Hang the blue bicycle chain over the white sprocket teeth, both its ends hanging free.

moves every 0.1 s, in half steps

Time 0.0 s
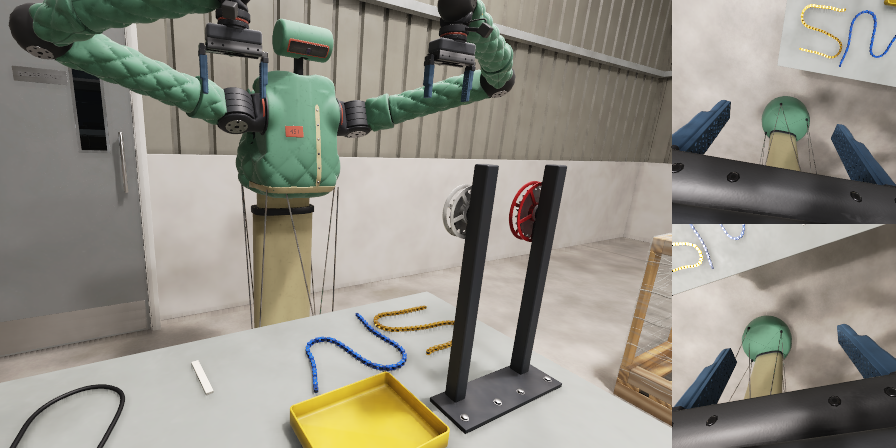C514 R445482454500600500409500458110e324447484 L570475486500600500409500458110e641444588

R501498503500500500460 L502498504
R506504501500500500460
R516516500500498500460
R534536494500496500460
R551560488500496500460
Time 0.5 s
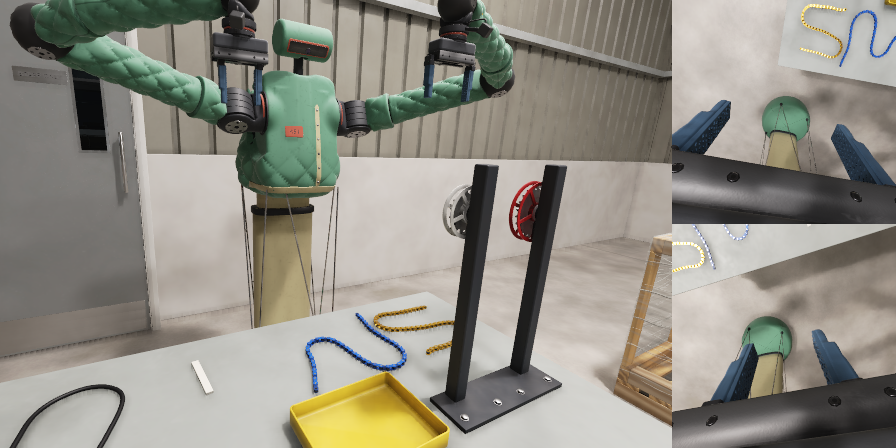C514 R450488453500600500410500456049e326447481 L570475486500600500409500458110e641444588

R564576481500494500500e559504453
R568580479498494499500e569502452
R568576482498494499500
R568578482498494499500 L499496506
R568576482498494499500
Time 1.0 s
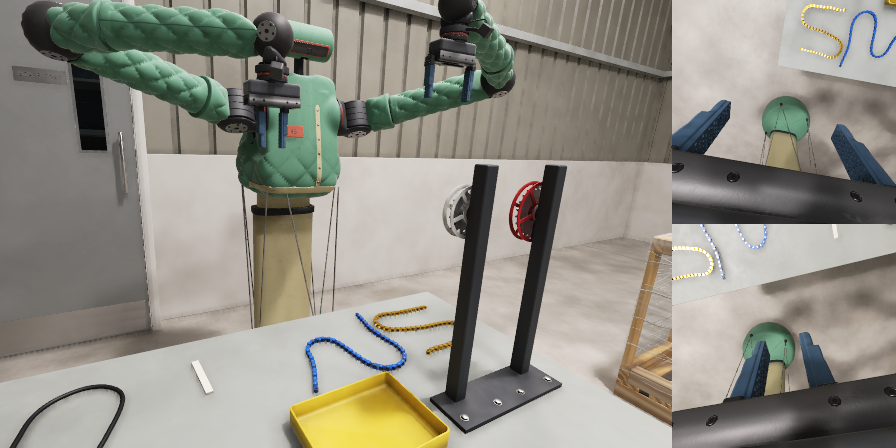C514 R467508447500600500412500452034e342449470 L570475486500600500409500458110e641444588

R568578482498492499500e581520452
R570578478500492500500e584518454
R573578477500494500500
R572576479498494499500
R569578480498494499500
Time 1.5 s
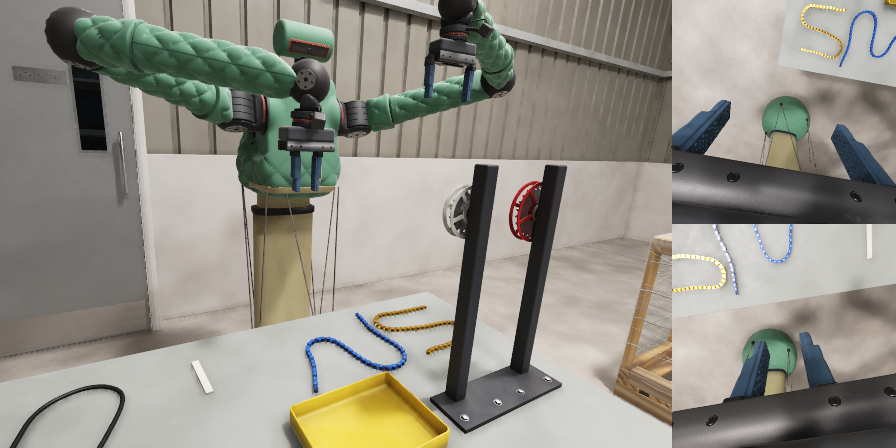C514 R488533440499600501416500446034e362455459 L570475486500600500409500458110e641444588

R569580480498494499500e590534464
R570580478498492499500
R568576479499492497500
R568580479499494497500
R568582479498494499500e592550477
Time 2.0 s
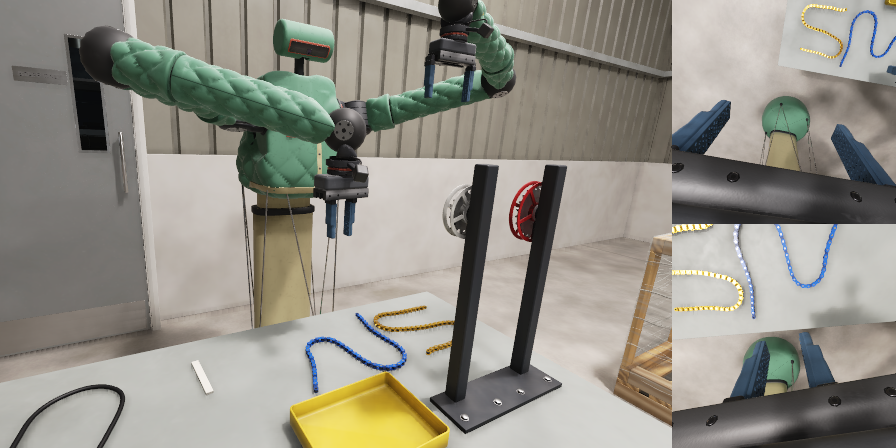C514 R505553434500600501419500441034e383465451 L570475486500600500409500458110e641444588

R565582480498494499500e592548481
R562582480498494499500
R560586479498492499500
R558586480498492499500
R555588481498494499500
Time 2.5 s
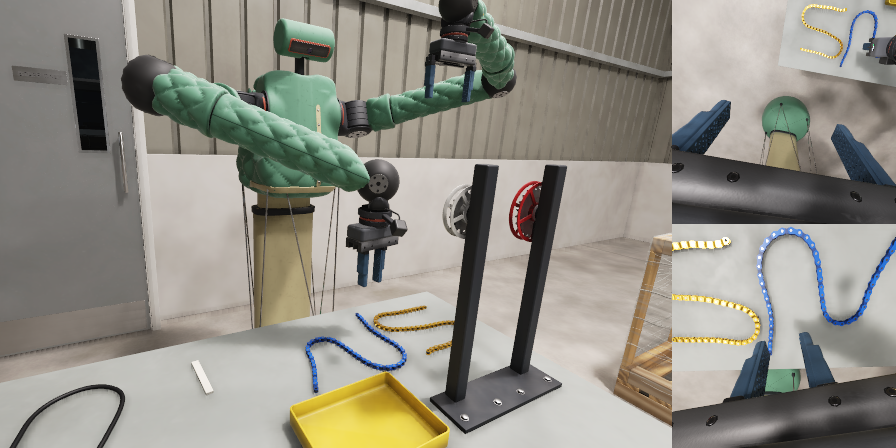C514 R524580428499600500423500436034e404478448 L570475486500600500409500458110e641444588

R548586484499496497500e581562500
R540582486499496497500e574562503
R528570488
R517560494
R509542496
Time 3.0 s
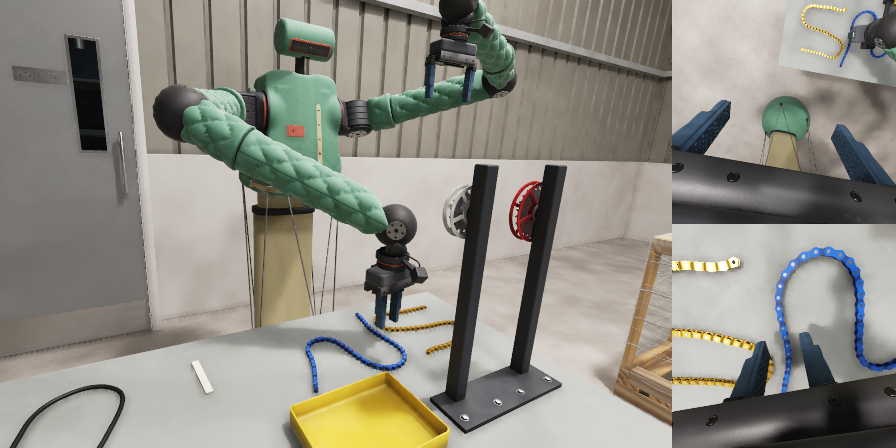C514 R533599425500600501425500434034e418491449 L571475486500600500409500458110e641444588

R505526499
R501512498
hold
hold
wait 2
R496496502
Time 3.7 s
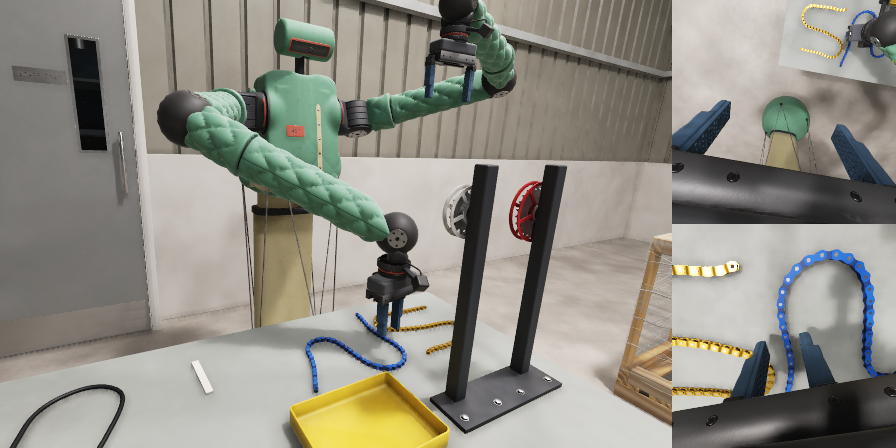C514 R534603424500600500425500434034e420494449 L570475486500600500409500458110e641444588

R496494502
R495494501
hold
hold
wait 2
R497502501
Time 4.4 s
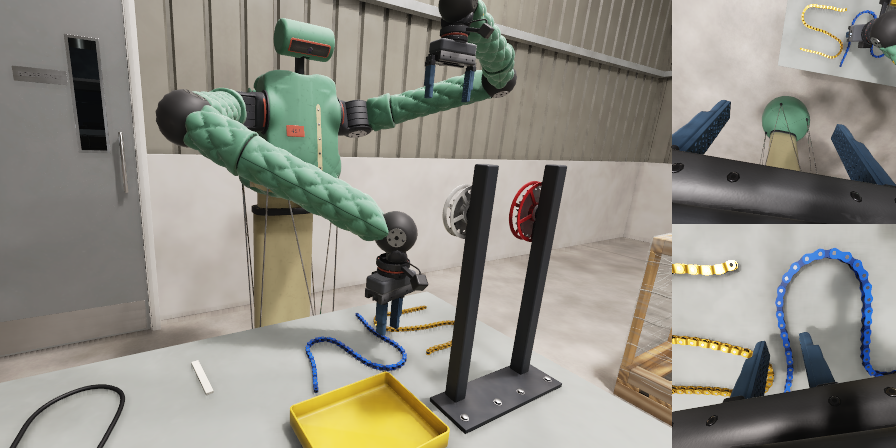C514 R533602424500600500425500434034e420493449 L570475486500600500409500458110e641444588

R497506501
R496508502
R496506502499500502500
R497506501
R497506501
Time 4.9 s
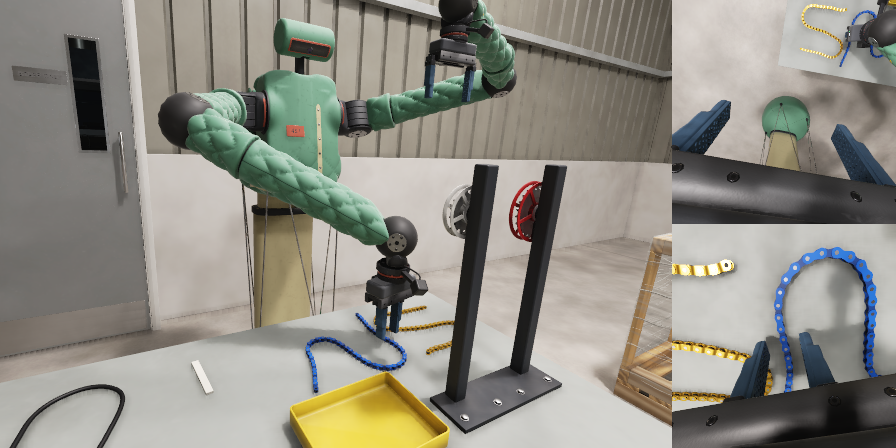C514 R533605424499600500425499434034e420495449 L570475486500600500409500458110e641444588

R497508501
R497508501
R496508502
R496506502
R497502501
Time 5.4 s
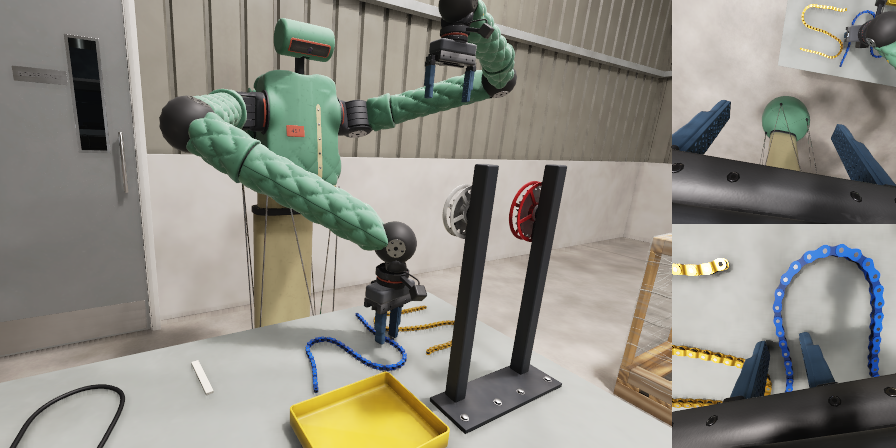C514 R533608424499600500425499434034e421496449 L570475486500600500409500458110e641444588

R497502501
R497502501
R497502501
R497500501
R499502502
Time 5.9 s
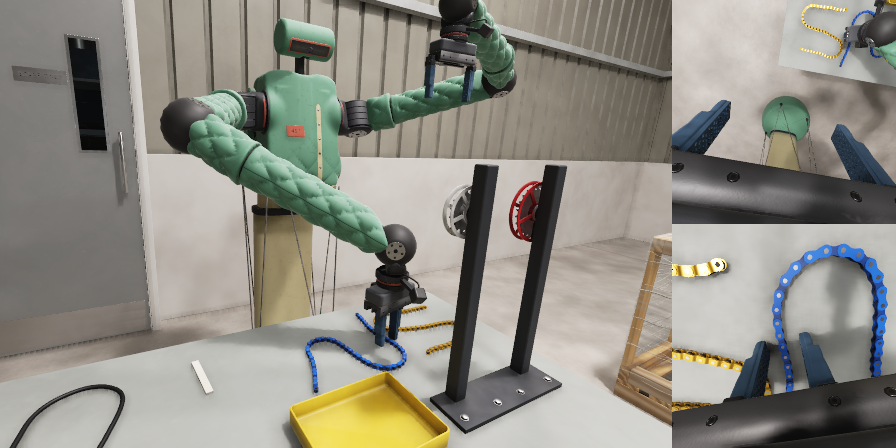C514 R533609424499600500425499434034e421497449 L570475486500600500409500458110e641444588

R499502502
R497496501
L497498501
hold
hold
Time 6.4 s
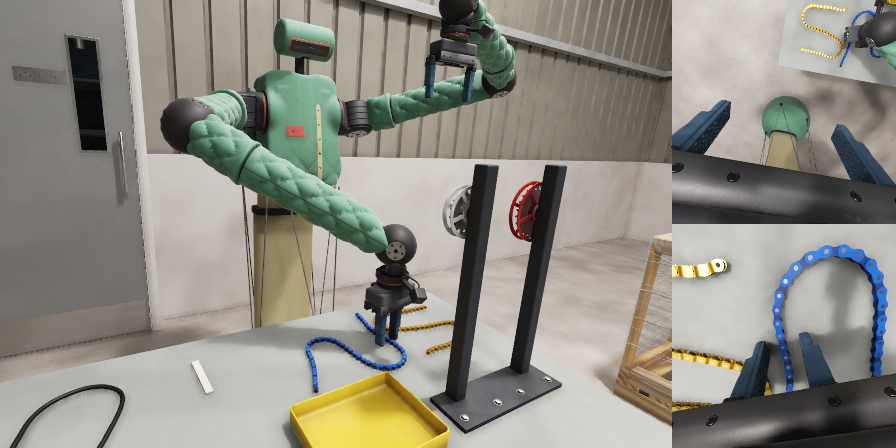C514 R533609424499600500425499434034e421497449 L571476486500600500409500458110e641444588

hold
hold
R496496502500500500466
hold
R499498502
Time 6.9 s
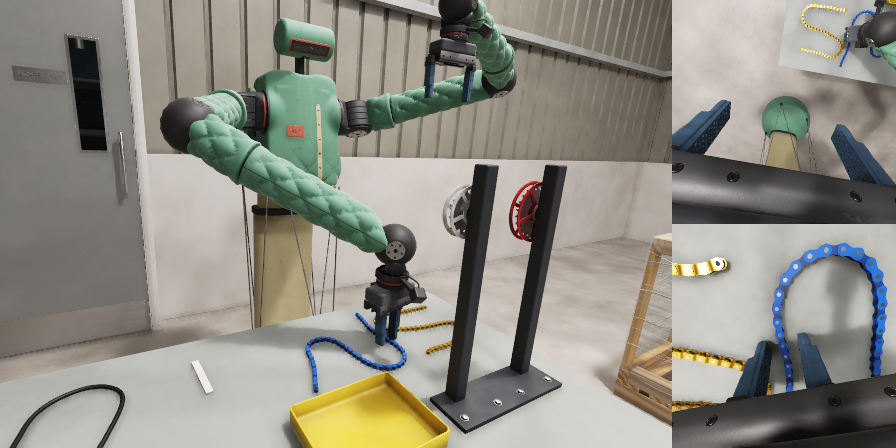C514 R533609424499600500425499434019e421497449 L570475486500600500409500458110e641444588

hold
hold
hold
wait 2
R497480501
R497458501
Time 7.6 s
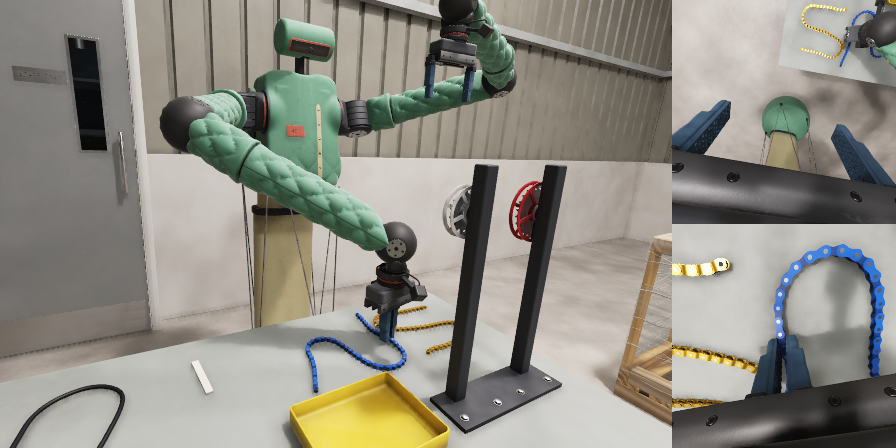C514 R533606424499600500425499434007e421497449 L570475486500600500409500458110e641444588

R497428501498498499500
R496410502495496501500
R497394501486490504500
R497390501479482504500
R497388501475480504500e504426500
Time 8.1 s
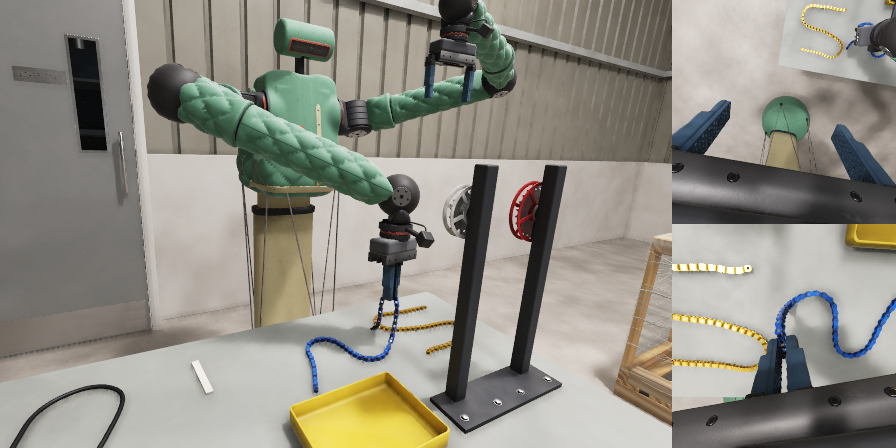C514 R533581424498599488432490428007e417481448 L570475486500600500409500458110e641444588

R498386499472478505500e505422503
R498384499469476505500e506422506
R497390501471476506500
R497384501471476506500
R497388501471478506500
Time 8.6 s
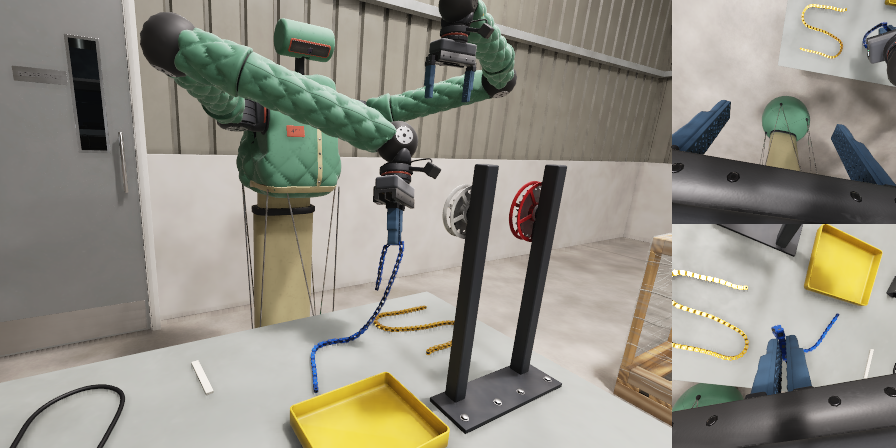C514 R533551424499592461450465421007e414458450 L570475486500600500409500458110e641444588

R497386501469478505500
R497386501469478505500
R497386501471478506500e497434517
R497386501471476506500e496434519
R497388501469476505500e493440519
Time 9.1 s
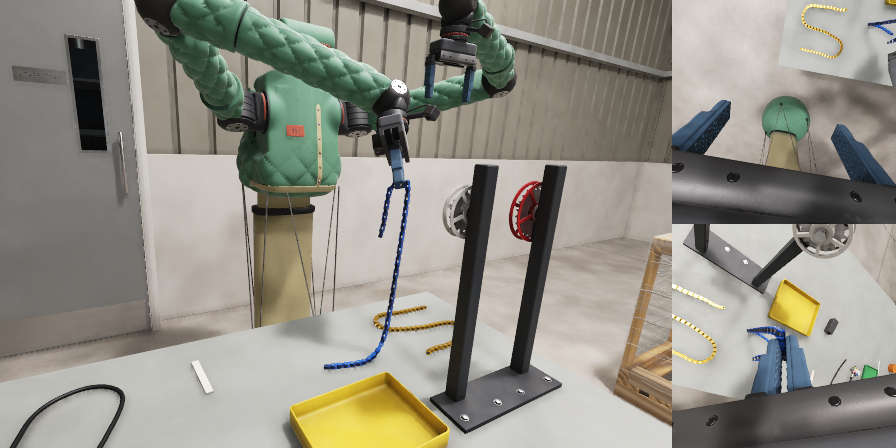C514 R533521424506577437470441425007e410437455 L570475486500600500409500458110e641444588

R497398501469478505500
R498410499469476505500
R500432500472476505500
R506440497469476505500
R514442492469478505500
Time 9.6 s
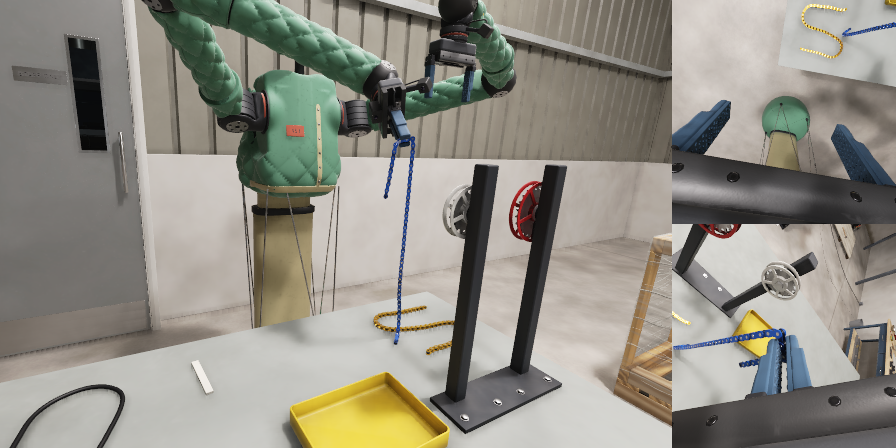C514 R534500423518558420488421440007e405424460 L570475486500600500409500458110e641444588

R519440488470478504500
R517442482470476504500
R516442479469476505500
R521440475469476505500
R532440468470476504500
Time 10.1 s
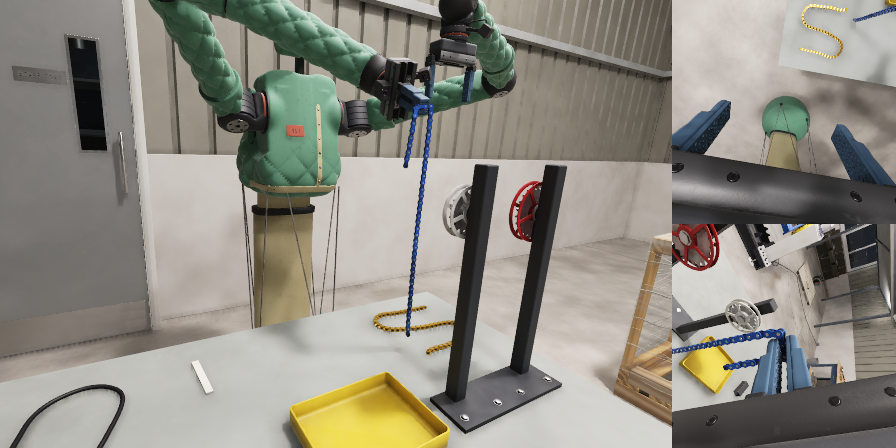C514 R541485417535536413504407463007e404418463 L570475486500600500409500458110e641444588

R543446462470478504500
R545462459475480504500
R539476456480484502500
R531488453488492500500
R532494452496496500500
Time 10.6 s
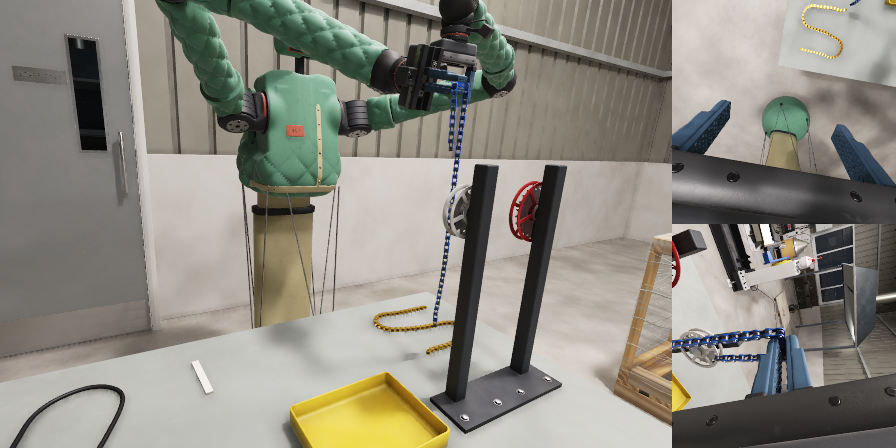C514 R553479404546522414510402481007e409419463 L571476486500600500409500458110e641444588

R533494454
R533494459
R523496467
R517496475498500499500
R511494476
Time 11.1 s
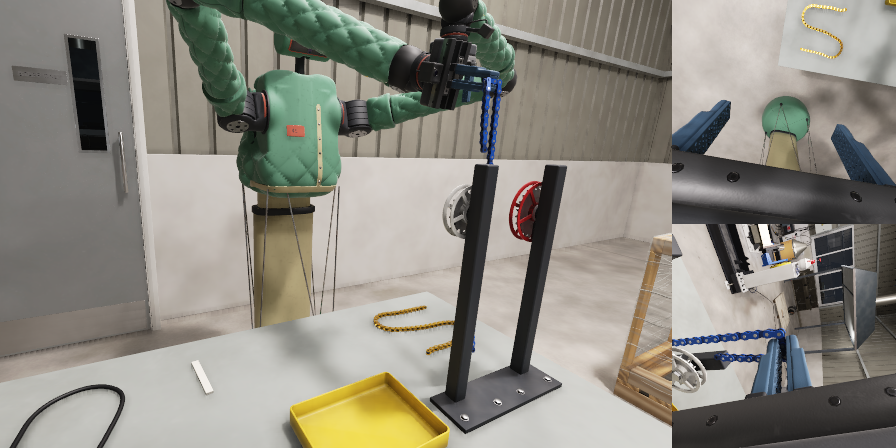C514 R560479395546521414510402481007e416422461 L571475486500600500409500458110e641444588

R509494480
R507496483
R504498489
hold
hold
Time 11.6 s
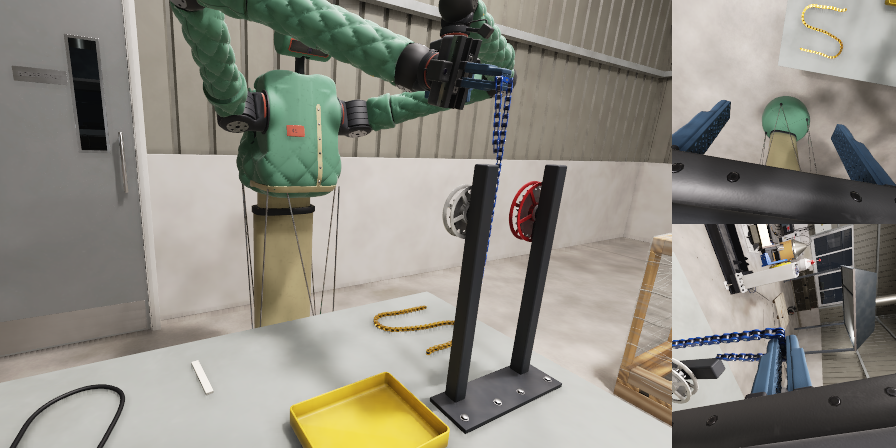C514 R563479391546521414510402481007e419423461 L570475486500600500409500458110e641444588

hold
hold
hold
hold
hold
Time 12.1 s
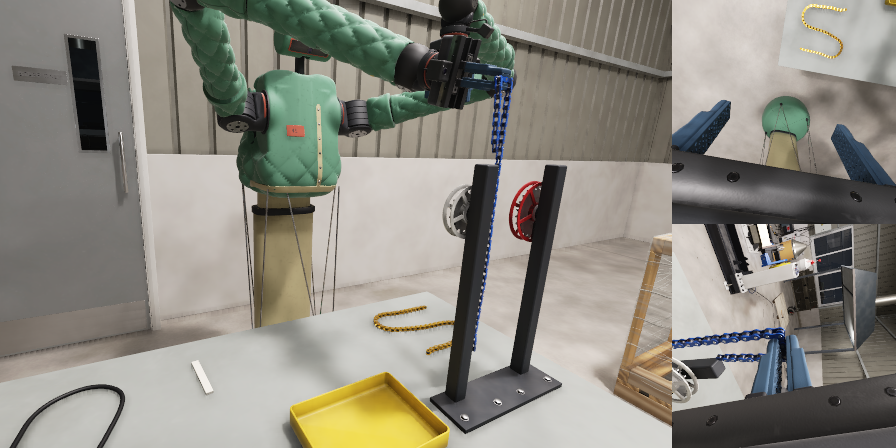C514 R563478391546521414510402481007e419423461 L570475486500600500409500458110e641444588

hold
hold
hold
hold
hold
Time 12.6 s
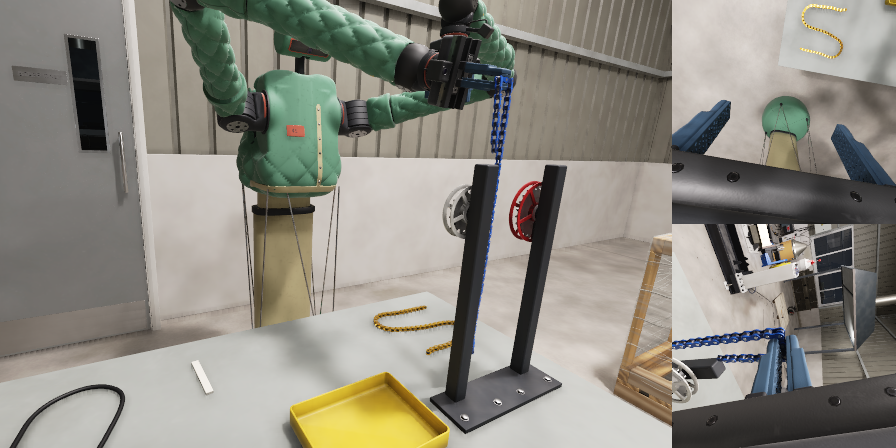C514 R563479391546521414510402481007e419423461 L570475486500600500409500458110e641444588

hold
hold
hold
hold
hold
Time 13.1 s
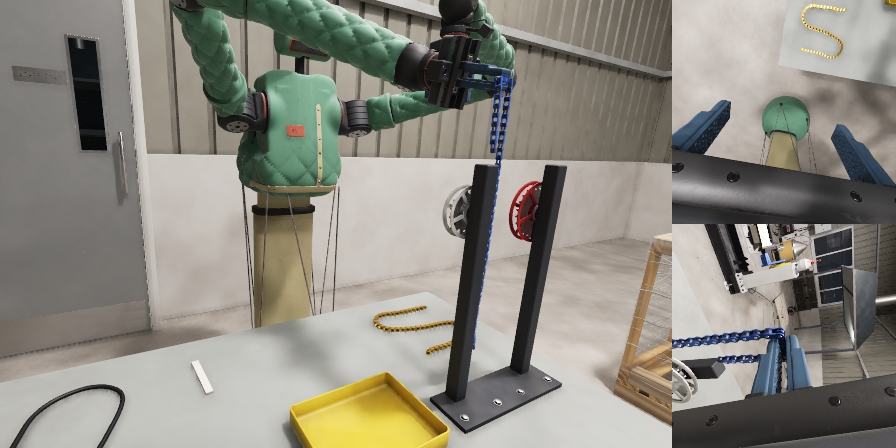C514 R563479391546521414510402481007e419423461 L570475486500600500409500458110e641444588

hold
hold
hold
hold
hold
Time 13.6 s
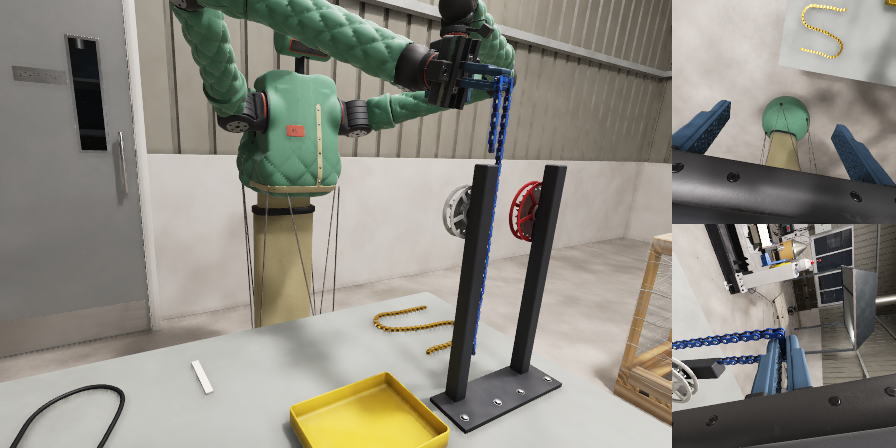C514 R563479391546521414510402481007e419423461 L570475486500600500409500458110e641444588

hold
hold
hold
hold
hold
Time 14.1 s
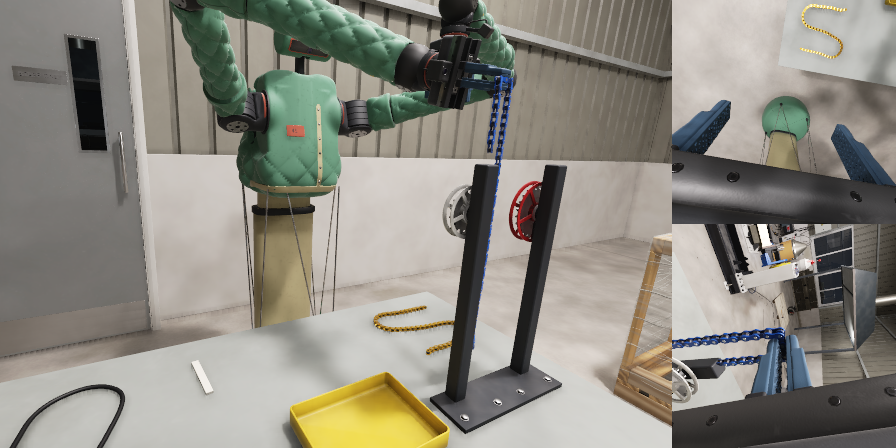C514 R563479391546521414510402481007e419423461 L570475486500600500409500458110e641444588

hold
hold
hold
hold
hold
